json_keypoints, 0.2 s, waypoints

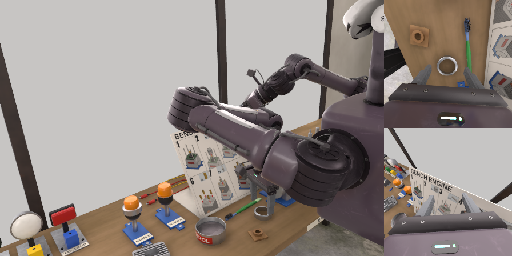R 566 -55 289, 68 45 -58, 55 -83 0, 69. L 362 20 47, 0 0 -100, 97 -25 0, 81. Base. Camera -197 699 618, 76 -56 -33, -61 -79 -6
{"right": {"points": [484.6, -109.1, 357.8, 541.9, -17.9, 288.8, 590.8, -91.8, 288.6]}, "left": {"points": [361.8, 19.6, 167.2, 411.2, 6.9, 47.3, 313.3, 32.5, 47.0]}, "base": [0.0, 0.0, 0.000]}

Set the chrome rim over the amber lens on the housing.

{"right": {"points": [485.4, -109.6, 358.0, 541.6, -18.1, 288.5, 591.5, -91.4, 288.9]}, "left": {"points": [360.7, 18.6, 153.6, 410.1, 6.0, 33.7, 312.2, 31.6, 33.5]}, "base": [-0.6, 0.1, 0.000]}
